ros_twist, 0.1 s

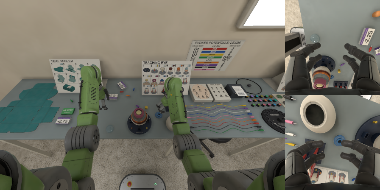R 547 -168 107, 0 -1 -100, -30 95 -1, 40, tips 18 -28 131, 18 28 131, -18 28 131, -18 -28 131. L 550 256 178, -1 -1 -100, 100 5 -1, 62, tips 18 39 146, 18 -39 146, -18 -38 146, -18 39 146. Base. Head 0 50. Camera 111 0 792, 64 0 -77, 0 -100 0

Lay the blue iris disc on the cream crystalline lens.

right_twist: {linear: {x: 0.085, y: 0.137, z: -0.091}, angular: {x: 0.00, y: 0.01, z: 0.32}}
right_gripper: {position: 0.041}
right_thumb: {thumb_x: 0.000, thumb_y: 0.000, thumb_z: 0.000}
right_index: {index_x: 0.000, index_y: 0.000, index_z: 0.000}
right_middle: {middle_x: 0.000, middle_y: 0.000, middle_z: 0.000}
right_ring: {ring_x: 0.000, ring_y: 0.000, ring_z: 0.000}
left_twist: {linear: {x: 0.040, y: 0.181, z: -0.020}, angular: {x: 0.00, y: 0.00, z: 0.00}}
left_gripper: {position: 0.062}
left_thumb: {thumb_x: 0.000, thumb_y: 0.000, thumb_z: 0.000}
left_index: {index_x: 0.000, index_y: 0.000, index_z: 0.000}
left_middle: {middle_x: 0.000, middle_y: 0.000, middle_z: 0.000}
left_ring: {ring_x: 0.000, ring_y: 0.000, ring_z: 0.000}
cmd_vel: {linear: {x: 0.000, y: 0.000}, angular: {z: 0.00}}
head: {pan: 0.00, tilt: 0.00}
